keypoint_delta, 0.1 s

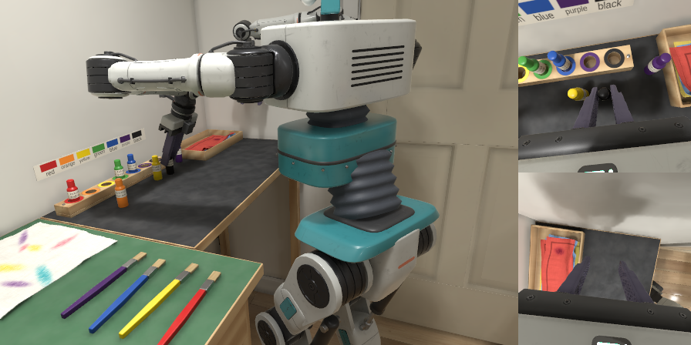R -42 220 1409, 5 98 20, 92 4 -40, 60. L -312 348 1113, -40 90 17, 40 0 92, 25. Base. Camera 397, -2 34 94, 100 5 0

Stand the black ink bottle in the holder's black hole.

R500500500 L500494500498500496502500504 B500500500
